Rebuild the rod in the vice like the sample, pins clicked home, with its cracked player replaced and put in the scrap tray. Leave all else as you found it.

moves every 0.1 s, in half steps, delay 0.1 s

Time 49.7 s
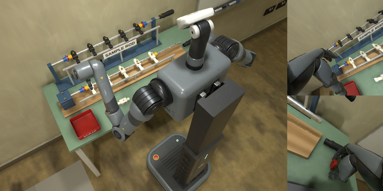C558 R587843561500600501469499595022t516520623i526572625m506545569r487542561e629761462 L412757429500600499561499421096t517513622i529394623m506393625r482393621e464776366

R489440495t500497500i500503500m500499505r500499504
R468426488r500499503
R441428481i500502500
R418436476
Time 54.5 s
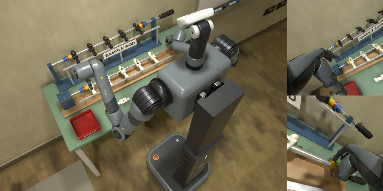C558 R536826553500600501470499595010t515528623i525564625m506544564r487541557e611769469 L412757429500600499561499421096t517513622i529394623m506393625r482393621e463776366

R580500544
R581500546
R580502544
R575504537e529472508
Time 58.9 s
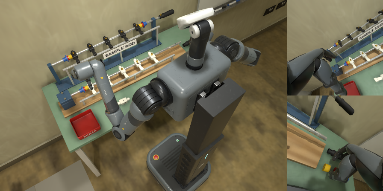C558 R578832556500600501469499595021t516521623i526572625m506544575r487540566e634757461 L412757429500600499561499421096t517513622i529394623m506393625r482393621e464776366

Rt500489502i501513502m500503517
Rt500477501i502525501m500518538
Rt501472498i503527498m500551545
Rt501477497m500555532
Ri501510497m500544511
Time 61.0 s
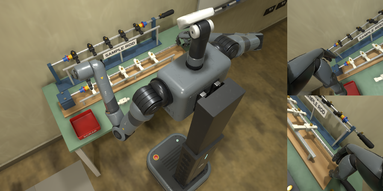C558 R553818548497600502422497562026t517526624i525568625m506568625r487540566e636741476 L412757429500600499561499421096t517513622i529394623m506393625r482393621e464776366

R443494483500462502500t500501500i500498500m500499500
R443496483500462502500t500507498i500495499m500495499r500500499
R445496483500464502500t500502500i500498500m500498500r500500501
R443494483500464502500t500503500i500498500m500499500r500500501
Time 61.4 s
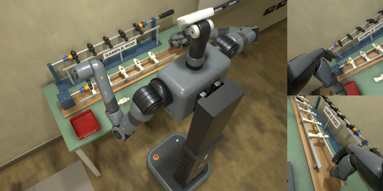C558 R541817544496600501407496537021t517528623i525565624m506566624r487540566e631737484 L412757429500600499561499421096t517513622i529394623m506393625r482393621e464776366

R443496481500462502500t499497501i500502501m500501501r500500501
R443496481500462502500t500502500i500499500m500499500
R443494483500462502500t500499500i500501500
R445496483500462502500m500499500
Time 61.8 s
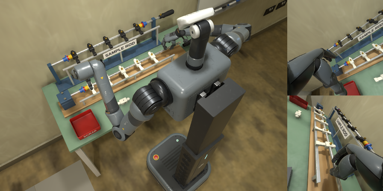C558 R529817540495600501401495510019t517530624i525564625m506565624r487540567e623740490 L412757429500600499561499421096t517513622i529394623m506393625r482393621e464776366

R443496483500462502500
R443496481500462500500
R445496481500462500500i500499500
R445496483500462502500
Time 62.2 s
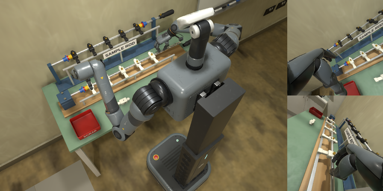C558 R516816536494600499402494482019t517529623i525565625m506564624r487540567e612744495 L412757429500600499561499421096t517513622i529394623m506393625r482393621e464776366

R446496485500464502500
R450496484500466500500
R464498488500476500500
R477500493500486500500
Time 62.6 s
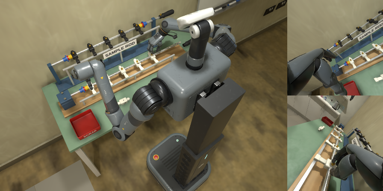C558 R505815533493600498411493455018t517529623i525564625m506564624r487540567e598747498 L412757429500600499561499421096t517513622i529394623m506393625r482393621e464776366

R491502495500494500500
hold
R502500500
hold
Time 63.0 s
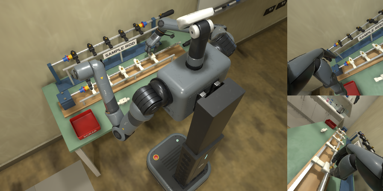C558 R502815532494600497414493450018t517529623i525564625m506564624r487540567e594747499 L412757429500600499561499421096t517513622i529394623m506393625r482393621e464776366

hold
R498510498500498500500
R498520496
R498522498
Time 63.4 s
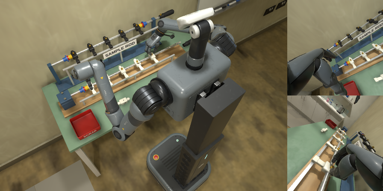C558 R502817531494600497414493449018t517529623i525564625m506564624r487540567e594747499 L412757429500600499561499421096t517513622i529394623m506393625r482393621e464776366

R502518500t500502500i500497500m500498500
R500512500500500502500t500504500i500495500m500495500
Rt500504500
Rt500504500i500495500m500495500
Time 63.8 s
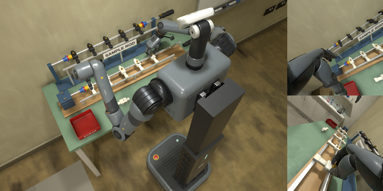C558 R501820531493600497414492449013t517532623i525561625m506561625r487540567e593749498 L412757429500600499561499421096t517513622i529394623m506393625r482393621e464776366

Rt500499500i500495500m500495500
Ri500495500m500495500
Ri499494500m500499500
Rt500507499i500497499m500497499r500500499
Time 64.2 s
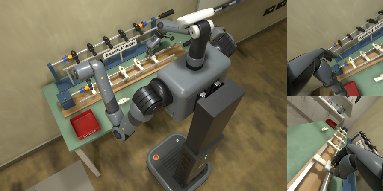C558 R501820531493600497414492449008t517531624i524556625m506557625r487540567e592749498 L412757429500600499561499421096t517513622i529394623m506393625r482393621e464776366

Rt502519494i499492496m500492496r500500497
Rt503530488i499487493m500487493
Rt504532486i499486493m500486492r500500497
Rr500500497
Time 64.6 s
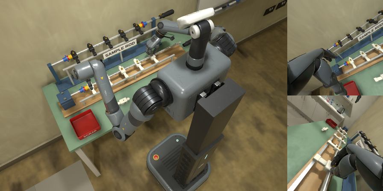C558 R502820531493600497414492449004t516534623i524553624m506555624r487540564e593749498 L412757429500600499561499421096t517513622i529394623m506393625r482393621e464776366

Rm500487493r500500497
R498500498r500500497
R498492498r500500497
R498484498
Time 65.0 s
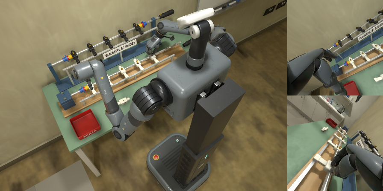C558 R502820531493600498414493449003t516534623i524552623m506555624r487540561e593749498 L412757429500600499561499421096t517513622i529394623m506393625r482393621e464776366

R498476498r500501497
R498470498
R500476500t504529487i499485494m500483491
R500486498500500500500r500501499
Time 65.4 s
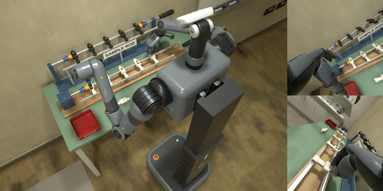C558 R501816531493600497414492449001t516537622i524553623m506556625r487541557e594748498 L412757429500600499561499421096t517513622i529394623m506393625r482393621e464776366

hold
hold
hold
hold
